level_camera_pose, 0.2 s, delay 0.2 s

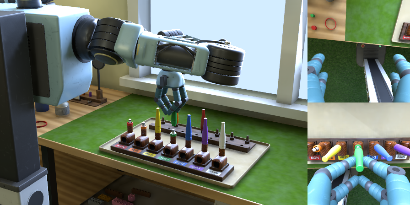R 51 481 1304, 1 100 1, 84 -1 -54, 6, tips 19 -10 130, 19 12 131, -19 5 128, -19 -5 128. L -360 352 1479, 0 100 0, 89 0 -46, 112, tips 19 66 131, 19 -66 131, -19 -66 131, -19 66 131. Base. Camera 1439, 0 33 94, 100 1 0
R513620576501600501584499446006t500500500i500500500m500500500r500500500 L410588620500600500589500454112t500500500i500500500m500500500r500500500 B500500500

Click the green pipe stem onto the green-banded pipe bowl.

R511620574500600500584500446000t500507497i500487494m500494497r500506497
